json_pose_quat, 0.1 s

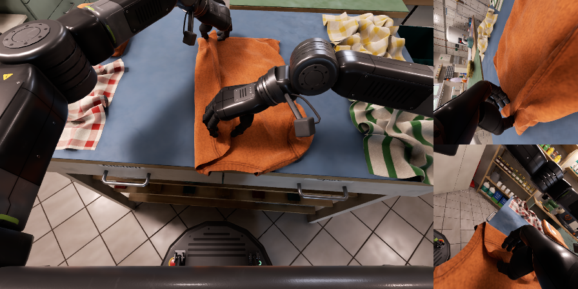R 363 -20 889, 0 16 -99, 1 99 16, 28, tips 15 25 124, 21 68 125, 4 69 125, -13 70 122, -28 71 109. L 719 9 885, 49 16 -85, -14 98 10, 26, tips 15 -26 124, 21 -67 125, 4 -68 125, -13 -68 121, -28 -70 110. Base. Head 0 56. Camera 112 -1 1298, 47 0 -88, 0 -100 0
{"right": {"position": [0.363, -0.020, 0.889], "rotation": [0.002, -0.004, -0.997, -0.080], "gripper": 0.028, "thumb": [0.015, 0.025, 0.124], "index": [0.021, 0.068, 0.125], "middle": [0.004, 0.069, 0.125], "ring": [-0.013, 0.070, 0.122], "little": [-0.028, 0.071, 0.109]}, "left": {"position": [0.719, 0.009, 0.885], "rotation": [0.261, -0.056, 0.961, 0.068], "gripper": 0.026, "thumb": [0.015, -0.026, 0.124], "index": [0.021, -0.067, 0.125], "middle": [0.004, -0.068, 0.125], "ring": [-0.013, -0.068, 0.121], "little": [-0.028, -0.070, 0.110]}, "base": [0.000, 0.000, 0.000], "head": [-0.002, 0.979]}

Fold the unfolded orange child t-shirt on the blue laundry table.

{"right": {"position": [0.363, -0.028, 0.888], "rotation": [0.002, -0.004, -0.997, -0.072], "gripper": 0.031, "thumb": [0.015, 0.024, 0.124], "index": [0.021, 0.070, 0.125], "little": [-0.028, 0.072, 0.109]}, "left": {"position": [0.718, -0.001, 0.885], "rotation": [0.261, -0.054, 0.962, 0.059], "gripper": 0.028, "thumb": [0.015, -0.025, 0.124], "index": [0.021, -0.068, 0.125]}, "head": [0.000, 0.978]}
